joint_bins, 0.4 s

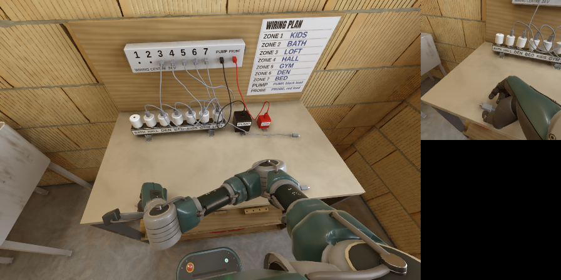R joints 46 13 -95 126 0 -90 118, 318 190 32, 3 53 -85, 100 -5 0, 17, tips 15 24 124, 15 69 125, 6 43 74, -10 40 66, -22 39 59. Torso joints 743. Base. Head -9 52. Camera 127 -13 578, 61 -9 -79, -15 -99 0

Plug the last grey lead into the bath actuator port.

124 131 124 122 122 138 129 28 128 133 128 128 125 128 128 128 128 128 128 128 128 128 128 128 128 128 128 128 128
